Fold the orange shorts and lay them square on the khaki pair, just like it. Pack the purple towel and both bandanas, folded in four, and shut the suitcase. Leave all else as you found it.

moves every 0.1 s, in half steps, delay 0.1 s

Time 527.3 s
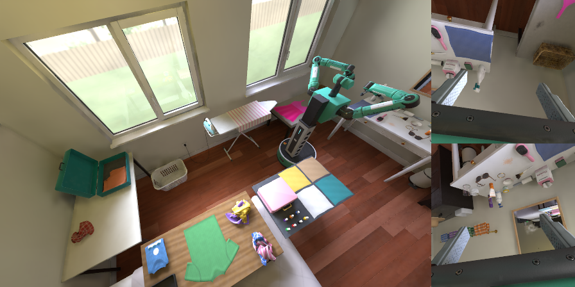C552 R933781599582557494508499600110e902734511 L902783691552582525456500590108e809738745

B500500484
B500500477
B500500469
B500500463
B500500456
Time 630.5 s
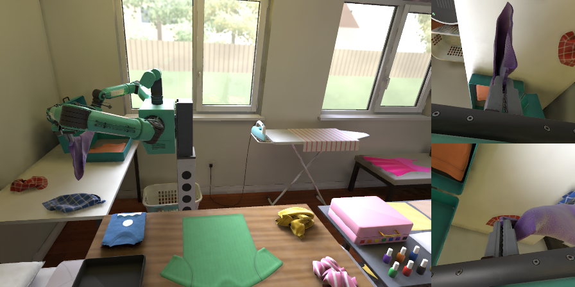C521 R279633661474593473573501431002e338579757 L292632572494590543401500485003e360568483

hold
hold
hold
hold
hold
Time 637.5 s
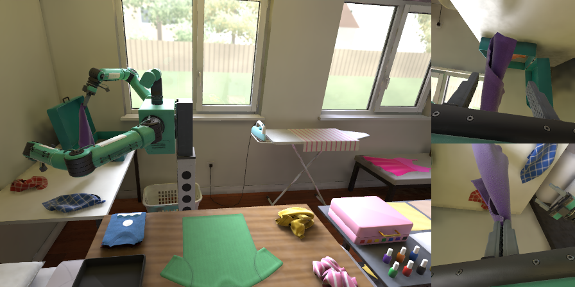C521 R290592627468589467557490419002e333553735 L282650562500551586400500500070e364614472

R502506500515526477500 L523488509502492500500
R500506502516528475500 L523490509502490498500e517488489
R500508502516528475500 L522490511502492498500e517488489
R500506502515528477500e485480449 L520488511502492500500e516496491
R502506502515526477500 L520488511502492500496
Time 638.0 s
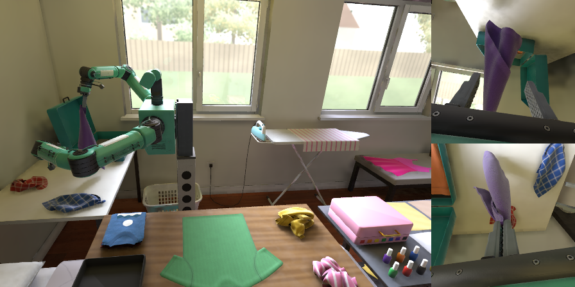C521 R289594627484598487534493406002e329547723 L287647564493549587400500492069e370612469

R502504500515526477500 L523490509502490500500
R502506500515526477500 L523492509502492500500
R502502500509518486500 L515492507
R502500502503506495500
hold
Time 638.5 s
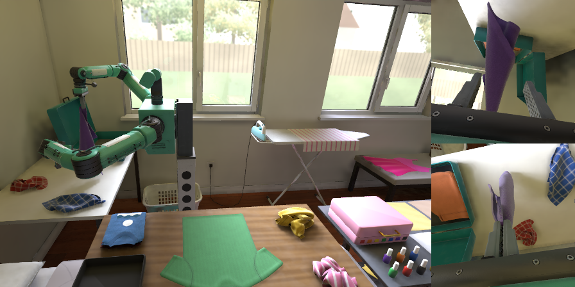C521 R289595626500600500515500401002e326544712 L291645566488547587401500486065e375612466

R503498505
hold
hold
hold
L502498502500498500500
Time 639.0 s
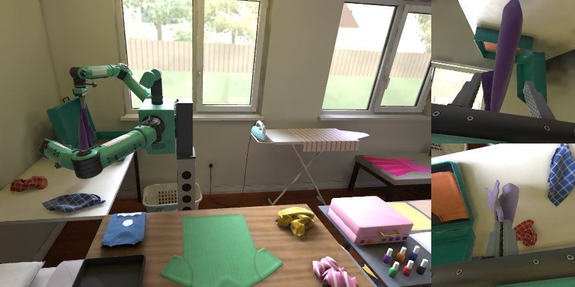C521 R289595626500600500515500401002e326544712 L291645566488547587401500486065e375612466

hold
R503498505
hold
R503498505
hold
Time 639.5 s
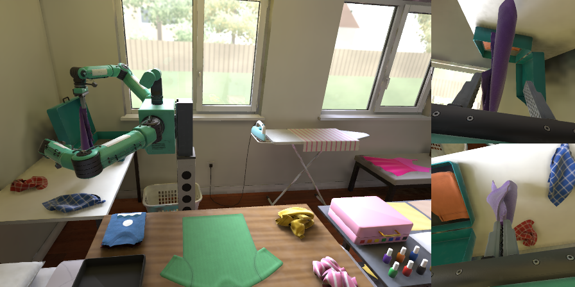C521 R289595627500600500515500401002e326544713 L291645566487547587401500485065e375612466

R502498502
hold
R502498502500520500500
R502498502500552500500e512482490
R503498503500574500500
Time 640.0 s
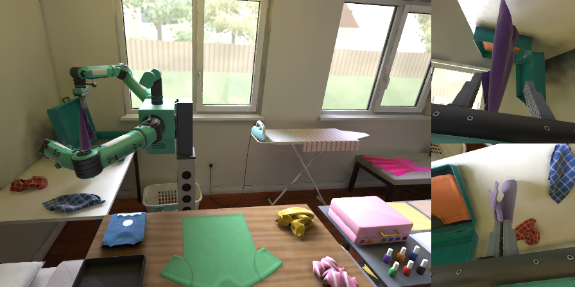C521 R289595627500600500505500400002e326544713 L291645566487547587401500485065e375612466

R503498503500582500500e521472486
R503498503500582500500
R502498502500584500500
R502498502500582502500e522474482
R502498502500584502500
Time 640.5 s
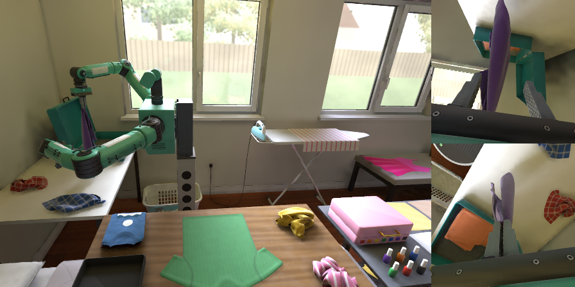C521 R289595627500600500437500423002e332537710 L291645566487547587401500485065e375612466

R504496501498582500500e525472481
R503498503498582500500e508488490
R501498504500584500500e497500495
R501500504500584500500e492506498
R502498502500582500500e497500495
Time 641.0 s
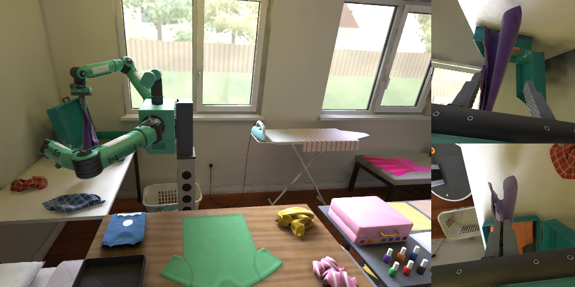C521 R289595627500600500401500487002e336532707 L291645566487547587401500485065e375612466

R503498503500582500500e497502497
R504496501500584502500e499500496
R503498503500584502500e497502497
R502498502500582500500e497498493
R502500502500584500500e495502495
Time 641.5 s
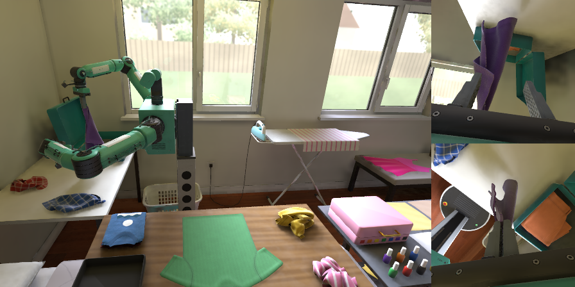C521 R289595627500600500418500557002e336531707 L291645566487547587401500485065e375612466

R502498502500566500500
R503498503500534500500
hold
hold
hold
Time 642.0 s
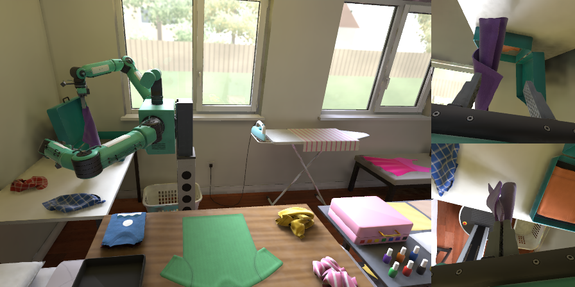C521 R289595627500600501445499583002e337531707 L291645566487547587401500485065e375612466

hold
hold
hold
hold
hold
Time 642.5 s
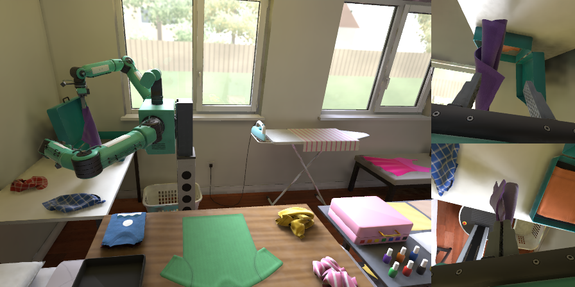C521 R289595627500600501444499583002e337531707 L291645566487547587401500485065e375612466

hold
hold
hold
hold
hold
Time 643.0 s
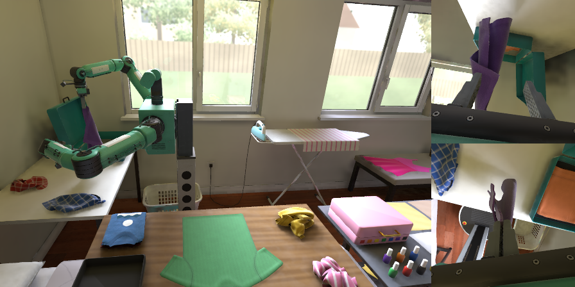C521 R289595627500600501444499583002e337531707 L291645566487547587401500485065e375612466

hold
hold
hold
hold
hold
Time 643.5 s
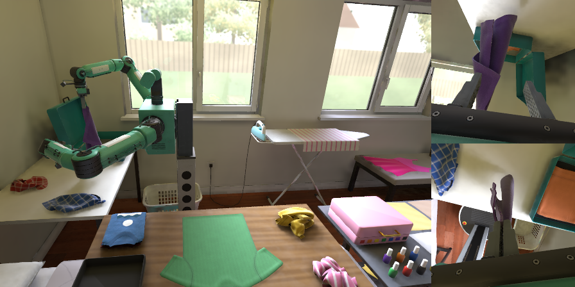C521 R289595627500600501444499583002e337531707 L291645566487547587401500485065e375612466

hold
hold
hold
hold
hold
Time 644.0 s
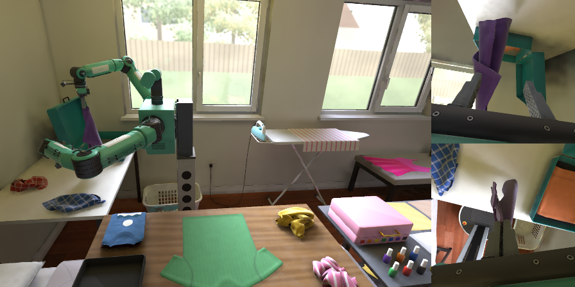C521 R289595627500600501444499583002e337531707 L291645566487547587401500485065e375612466

hold
hold
hold
hold
hold
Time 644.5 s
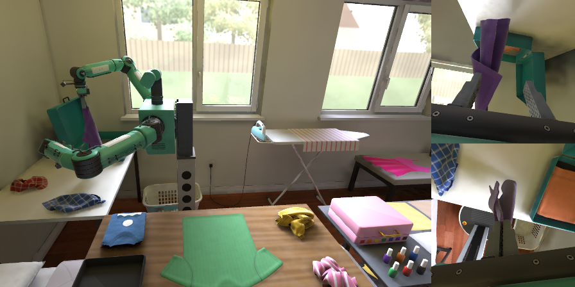C521 R289595627500600501444499583002e337531707 L291645566487547587401500485065e375612466

hold
hold
hold
hold
hold
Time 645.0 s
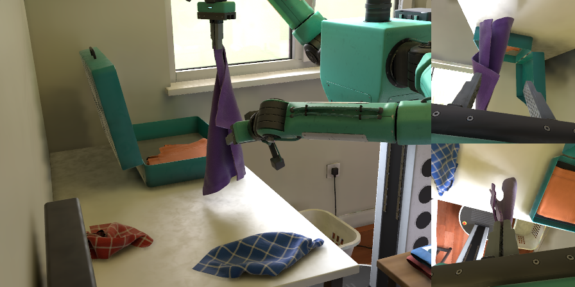C519 R498551604500600501430499571002e530486691 L511601544471547583406500467065e613568462

hold
hold
hold
hold
hold
